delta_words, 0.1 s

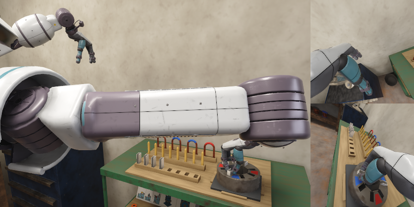R 318 475 831, -4 100 1, -55 -3 84, 1, tips 21 42 153, 24 73 155, 9 55 79. L -414 -12 1264, 0 100 0, -30 0 -95, 119, tips 21 14 152, 30 -130 154, 6 -130 154. Base. Camera 582, -1 20 98, 100 3 0

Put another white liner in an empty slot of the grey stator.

R down 1 away 1 tipaway 0 close 1t501507498i501492497m500500500 L down 1 away 1 tipaway 0 B500500500
